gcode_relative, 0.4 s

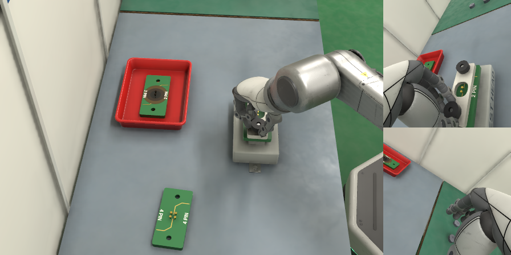R 509 -106 224, 0 0 -100, 100 0 0, 104, tips 9 -10 133, 25 112 135, 7 113 135, -11 113 131. L 572 331 86, 0 0 -100, -73 68 0, 18, tips 15 -32 134, 26 -69 135, 6 -63 134, -11 -46 60. Camera 548 1048 883, 14 -64 -75, -98 -21 0

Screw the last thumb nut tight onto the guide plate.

T1 G91 G1 X-0.2 Y-0.7 Z0.0
T2 G91 G1 X-0.2 Y-0.6 Z16.0 A0.0 B0.0 C0.0 S21.7
T2 M100 (thumb) -0.6 6.6 0.9
T2 M100 (index) 0.7 -5.5 0.6
T2 M100 (middle) -0.3 -4.1 0.4
